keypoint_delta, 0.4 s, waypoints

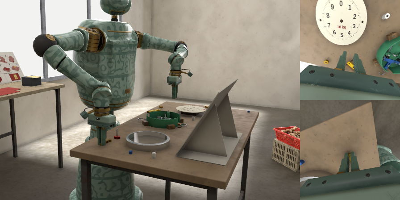R -192 445 1243, -1 100 1, -86 -1 51, 7. L 152 352 1801, 0 100 1, -36 1 -93, 22. Base. Camera 458, 0 21 98, 100 -2 0

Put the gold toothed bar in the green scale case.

R504468506494500504505501496 L500500500 B500500500
